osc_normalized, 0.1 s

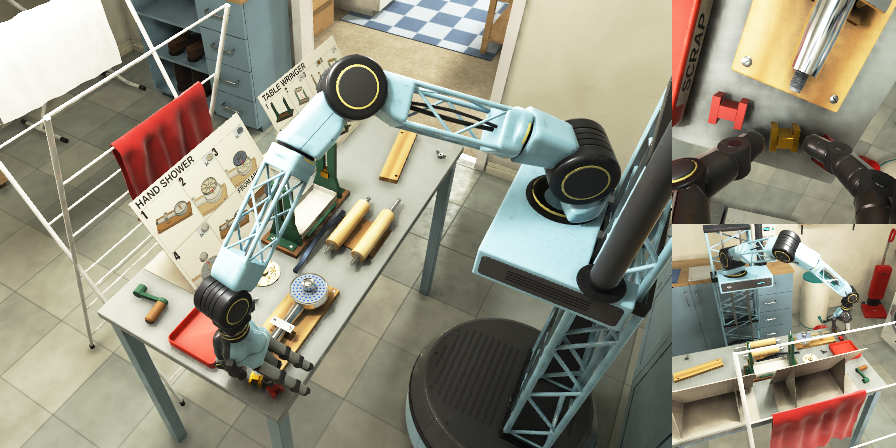R 523 576 36, -9 -4 -99, -94 -33 10, 36, tips 0 -31 176, 30 119 162, 0 29 178, -30 125 157. Camera 64 1009 1160, 34 -60 -73, -87 -49 0

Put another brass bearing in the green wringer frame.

[0.005, 0.000, -0.008, 0.000, 0.000, 0.000, 0.52, 0.000, 0.000, 0.000, 0.000, 0.000, 0.000, 0.000, 0.000, 0.000, 0.000, 0.000, 0.000]
